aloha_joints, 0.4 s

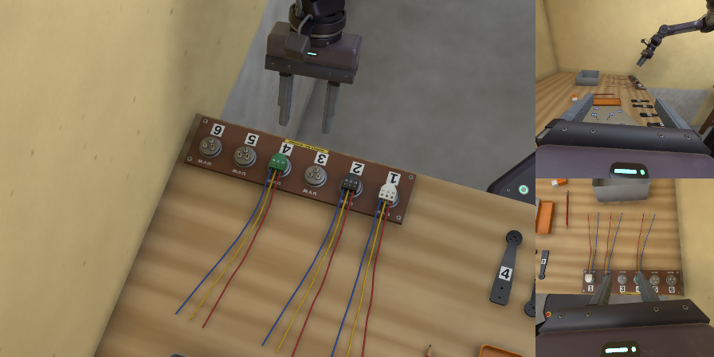R joints 102 134 -119 117 -49 -2 -121, 287 -507 158, 49 8 -87, 17 -98 1, 45. L joints 48 53 -81 81 -25 62 -146, 455 97 182, -8 -99 -7, -100 8 3, 110. Torso joints 826. Camera 803 -271 1172, -37 -22 -90, -40 92 -6
[0.833, 0.928, -1.414, 1.418, -0.431, 1.077, -2.541, 1.00, 1.783, 2.344, -2.071, 2.049, -0.860, -0.037, -2.118, 0.41, 0.826]

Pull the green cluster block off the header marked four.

[0.833, 0.928, -1.414, 1.417, -0.431, 1.077, -2.541, 1.00, 1.879, 2.321, -2.284, 1.845, -0.692, -0.003, -2.221, 0.41, 0.826]
